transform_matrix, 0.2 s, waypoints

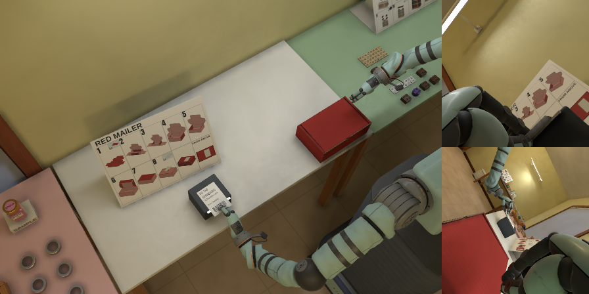R 484 -93 916, 22 42 -88, -14 90 40, 0, tips 12 37 104, 17 45 105, 3 42 105. L 403 569 861, 89 5 -46, -46 -3 -89, 0, tips 13 -33 104, 18 -42 105, 4 -43 106. Base. Camera -116 890 2404, 42 -26 -87, -54 -84 -1
right matrix: -0.966 -0.136 0.220 0.484 -0.031 0.905 0.425 -0.093 -0.257 0.404 -0.878 0.916; gripper: 0.000; thumb: 0.012 0.037 0.104; index: 0.017 0.045 0.105; middle: 0.003 0.042 0.105
left matrix: 0.055 -0.461 0.886 0.403 -0.998 -0.026 0.048 0.569 0.001 -0.887 -0.462 0.861; gripper: 0.000; thumb: 0.013 -0.033 0.104; index: 0.018 -0.042 0.105; middle: 0.004 -0.043 0.106
base: 0.000 0.000 0.000

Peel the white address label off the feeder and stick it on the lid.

right matrix: -0.968 -0.132 0.213 0.485 -0.032 0.908 0.417 -0.094 -0.249 0.397 -0.884 0.915; thumb: 0.013 0.039 0.103; index: 0.018 0.044 0.105; middle: 0.003 0.041 0.104
left matrix: 0.056 -0.395 0.917 0.403 -0.998 -0.024 0.051 0.569 0.002 -0.919 -0.395 0.890; thumb: 0.015 -0.046 0.100; index: 0.017 -0.033 0.102; middle: 0.004 -0.037 0.103
base: 0.000 0.000 0.001
